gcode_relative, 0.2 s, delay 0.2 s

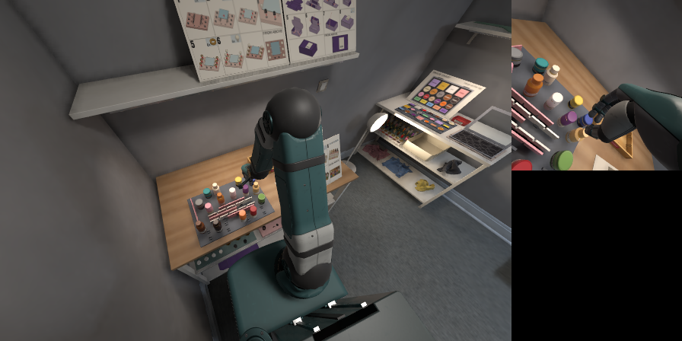R 510 10 220, 1 -9 -100, 99 12 0, 14, tips 15 33 124, 23 61 125, 6 61 126. Base. Head -19 51. Camera 12 148 924, 60 -21 -77, -33 -94 0

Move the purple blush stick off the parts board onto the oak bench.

G91 G1 X0.2 Y0.0 Z-18.0 A0.0 B0.0 C0.0 S13.8
